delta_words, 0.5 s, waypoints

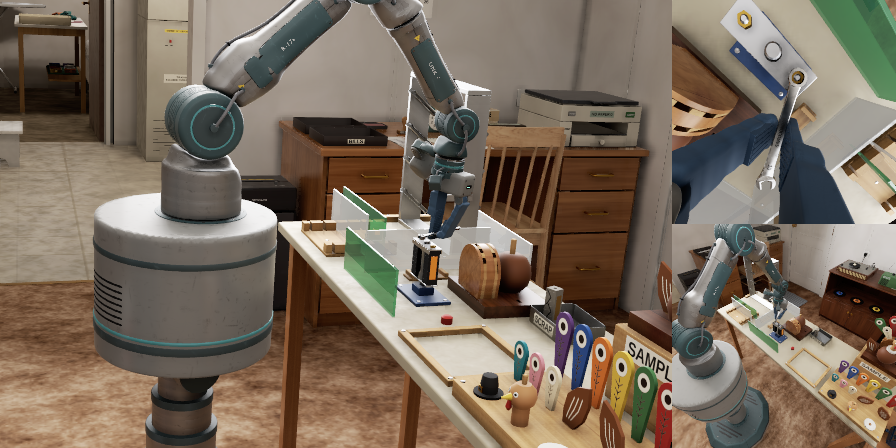R 254 538 1931, -7 100 5, -72 -9 68, 9. Base. Camera 658, 2 26 96, 100 -7 0

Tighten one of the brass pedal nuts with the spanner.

R right 8 near 4 cw 8 tipright 1 close 9
